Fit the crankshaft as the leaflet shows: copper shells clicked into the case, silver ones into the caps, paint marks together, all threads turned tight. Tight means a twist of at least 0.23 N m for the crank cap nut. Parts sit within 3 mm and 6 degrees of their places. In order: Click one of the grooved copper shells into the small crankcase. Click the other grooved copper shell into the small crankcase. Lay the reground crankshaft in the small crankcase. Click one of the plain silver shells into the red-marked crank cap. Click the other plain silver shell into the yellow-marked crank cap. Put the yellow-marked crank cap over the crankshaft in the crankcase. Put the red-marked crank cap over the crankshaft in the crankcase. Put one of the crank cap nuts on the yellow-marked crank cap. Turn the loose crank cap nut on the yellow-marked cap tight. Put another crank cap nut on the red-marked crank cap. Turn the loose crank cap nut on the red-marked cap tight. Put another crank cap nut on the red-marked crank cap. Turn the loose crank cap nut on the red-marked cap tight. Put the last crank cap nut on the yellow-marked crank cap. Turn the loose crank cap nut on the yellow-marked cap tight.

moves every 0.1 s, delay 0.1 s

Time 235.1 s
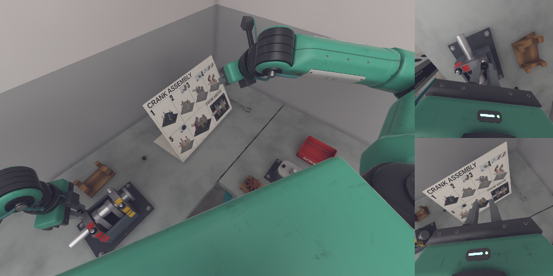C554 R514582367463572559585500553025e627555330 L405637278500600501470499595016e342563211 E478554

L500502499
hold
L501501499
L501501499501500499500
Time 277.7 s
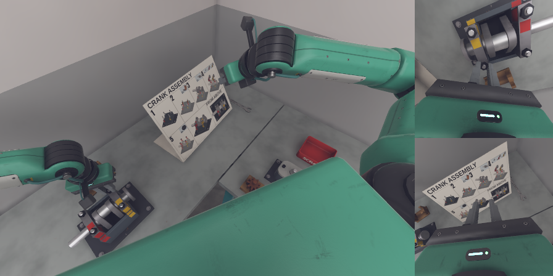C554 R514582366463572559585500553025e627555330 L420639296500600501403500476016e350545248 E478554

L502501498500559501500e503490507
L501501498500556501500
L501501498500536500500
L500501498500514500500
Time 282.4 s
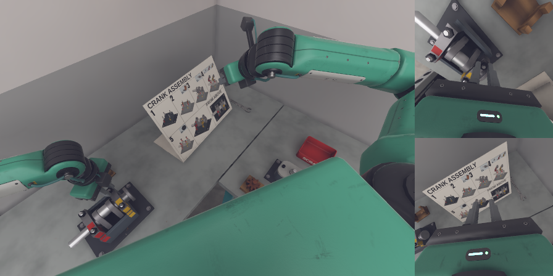C554 R514582367463572559585500553025e627556330 L420639296500600501513499599016e347561242 E478554

L500500499500558500500
L500500499500560501500
L500500499500561501500e500491504
L500500499500561500500
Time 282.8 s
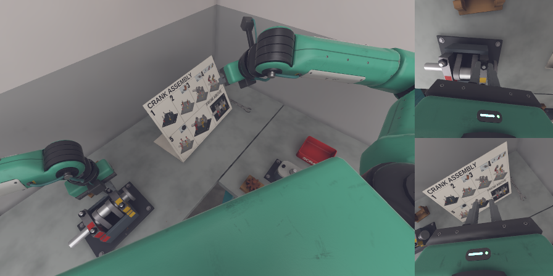C554 R514582367463572559585500553025e627556330 L420639296500600500581500559016e348558243 E478554

L500500500500561500500e502489506
L501500500500561501500
L501500500500562501500
L501500500500561500500
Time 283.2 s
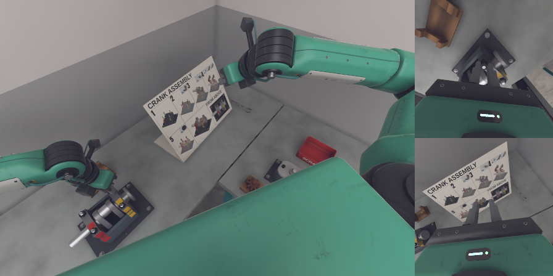C554 R514583367463572559585500553025e627556330 L420640296500600500597500476016e348554245 E478554

L501500500500561500500e502490505
L501499500500561500500
L501499499500561500500
L501499499500561500500e502493504
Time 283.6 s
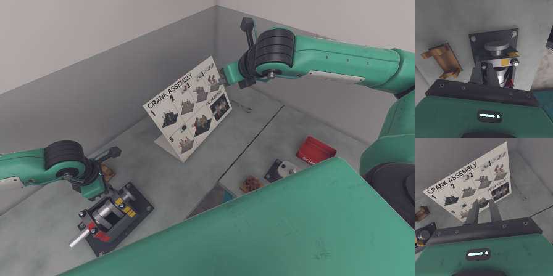C554 R514583367463572559585500553025e627556330 L420640296500600500544500410016e349551246 E478554

L501499499500561500500
L502499499500561500500e503491506
L502499499500562500500
L502499499500562500500e503488507
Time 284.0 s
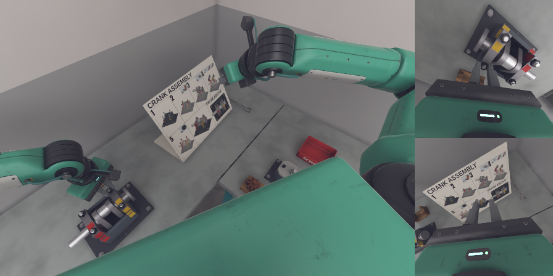C554 R514582367463572559585500553025e627555330 L420639295500600500460500409016e349547247 E478554

L502499499500561500500
L501499499501561500500
L501499499501561500500e503492504
L501499498500561501500e502497504
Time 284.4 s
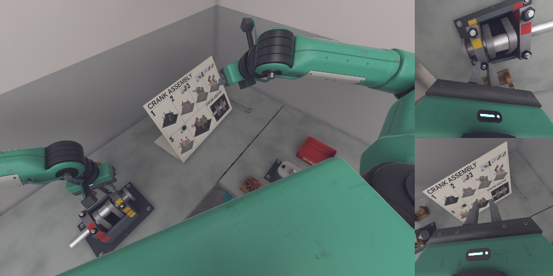C554 R514583366463572559585500553025e627556329 L420640296501600500404501472016e350544248 E478554

L501499498500562501500e499503500
L501499498500558500500
L501499498500537500500
hold
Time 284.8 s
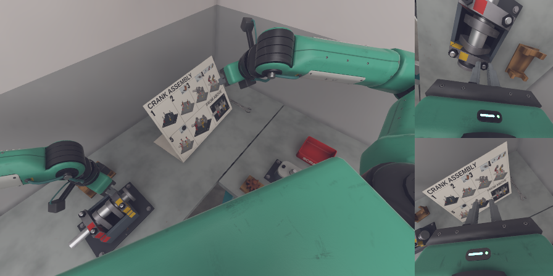C554 R514583366463572559585500553025e627556329 L420640295500600500414500552016e350544249 E478554

hold
L501499499500500500500
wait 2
L500499499500499500510
L500499498500495500509
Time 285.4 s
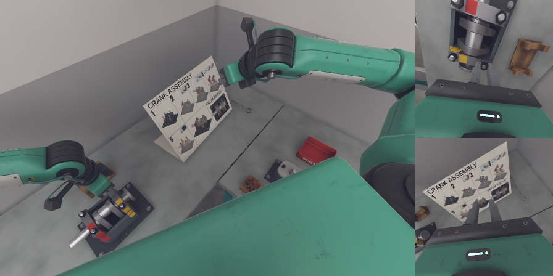C554 R514583366463572559585500553025e627556329 L420640296500600500418500557016e351543249 E478554

L500495498500475500500
L500492498500454500500e498502496
L499494499500442500500e498504496
L500497499501439500500e499508497
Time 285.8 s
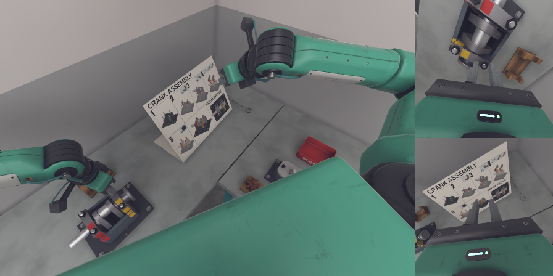C554 R514583367463572559585500553025e627556330 L420638295500600500404500526025e350544248 E478554

L500500499500439500500
L500499499500439500500e498507498
L500499499500439499500
L500499499501439500500
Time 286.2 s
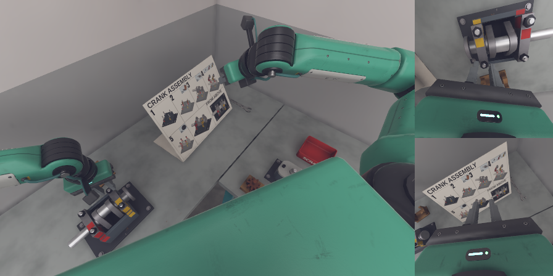C554 R514582367463572559585500553025e627556330 L420637295500600500418500443025e349547246 E478554

L500500499500438500500e499509498
L500499499500439500500
L500500499500439500500e499508498
L500500499501439500500
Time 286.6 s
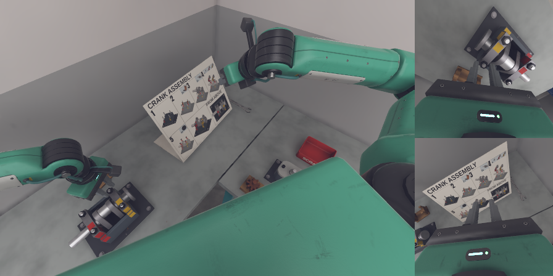C554 R514583367463572559585500553025e627556330 L420638295500600500490500400025e348551245 E478554

L500499499501439500500e499506498
L500499499501439500500
L501500499500439499500
L501500499500439499500e499507498
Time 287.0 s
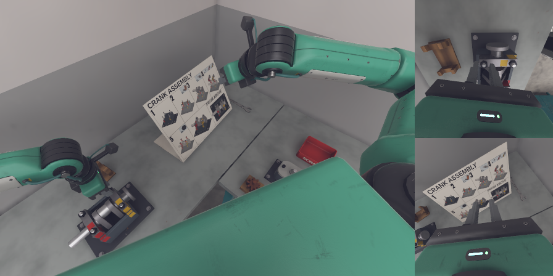C554 R514582367463572559585500553025e627556330 L420637296500600500570501429025e348553244 E478554

L500499499500439500500
L500499499500439500500
L500499499500439500500e500509498
L500500498500438500500
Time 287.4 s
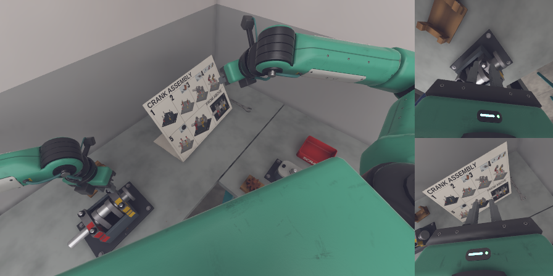C554 R514582367463572559585500553025e627555330 L420637296500600500600500507025e347556242 E478554

L500499499500439500500e500506499
L500501499500439500500
L500503500500439500500e501509500
L501507499500443500500
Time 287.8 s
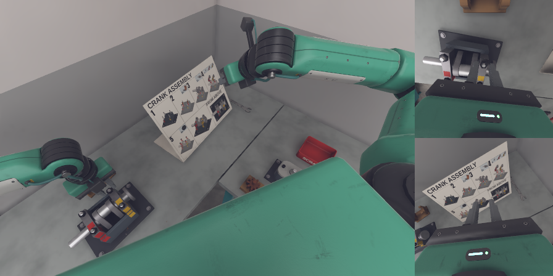C554 R514582367463572559585500553025e627556330 L420637296500600500558500581025e347560241 E478554

L500505499501463500500
L500502498500486500500
hold
L501499499500500500500
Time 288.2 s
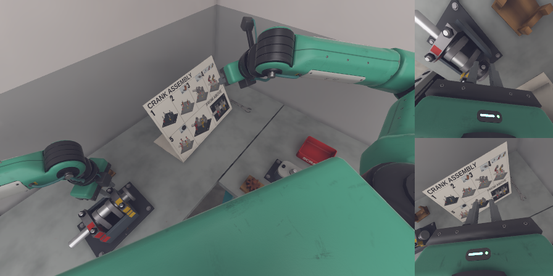C554 R514582367463572559585500553025e627556330 L420640296500600500507500600025e347564241 E478554

hold
hold
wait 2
L500500499500500500475
hold
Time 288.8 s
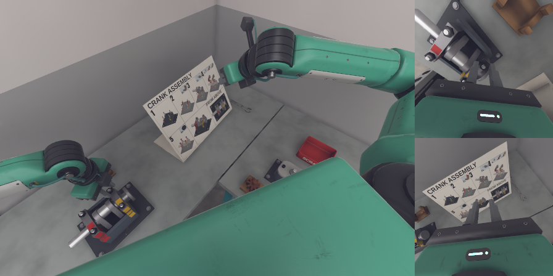C554 R514582367463572559585500553025e627556330 L420639296500600500507500600021e347564241 E478554

hold
hold
L500500499500513500500
L500500499500536500500e499493502
L500500499501554500500
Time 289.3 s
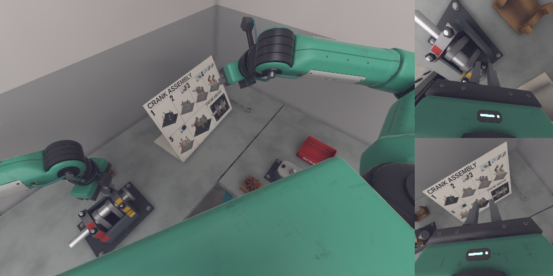C554 R514582367463572559585500553025e627556330 L420640296500600500513500599016e347563241 E478554

L500500499501560500500e502491505
L500500499500561500500
L500500500500561500500e501491505
L500500500501561500500
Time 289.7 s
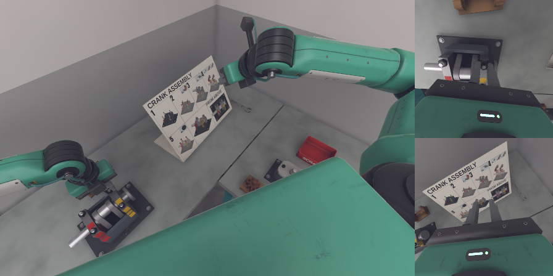C554 R514582367463572559585500553025e627556330 L420639296500600500581500558016e347560242 E478554

L500500500501561500500e502491505
L500500500500561500500
L501500500500561500500
L501500500501561500500e501491504
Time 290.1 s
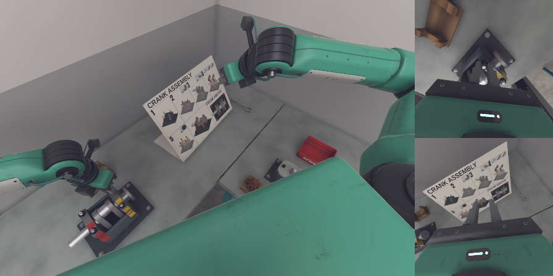C554 R514582367463572559585500553025e627555330 L420639296500600500597500476016e348556244 E478554

L501500500501561500500
L501500499501561500500
L501500499501561500500e502491504
L501500499500561501500
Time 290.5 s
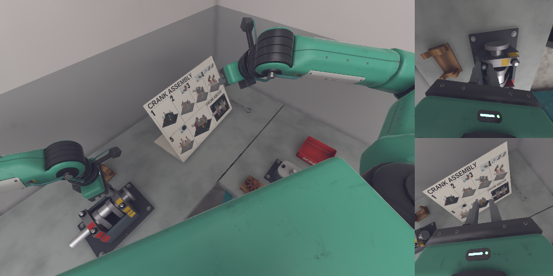C554 R514583367463572559585500553025e627556330 L420640296500600500543500410016e348553245 E478554

L501500499500561501500
L501500499500561500500e502491505
L501500499500561500500
L501500498500561500500
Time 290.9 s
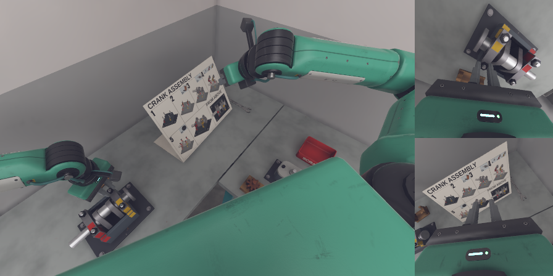C554 R514583367463572559585500553025e627556330 L419640296500600500459500409016e349549247 E478554

L501500498500561500500e502492504
L501500498500561500500
L501500498500561500500
L500500498500561500500e503490505
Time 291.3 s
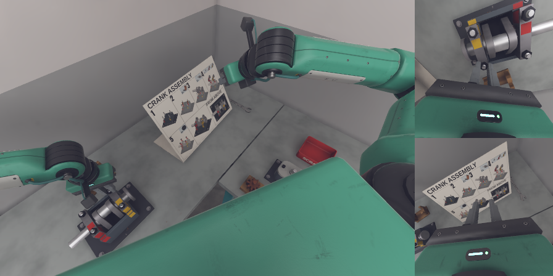C554 R514582366463572559585500553025e627556329 L420640296500600500404500473016e350545248 E478554

L500500498500562500500
L500500498500548501500
L500500498500524500500
L500500498500507500500
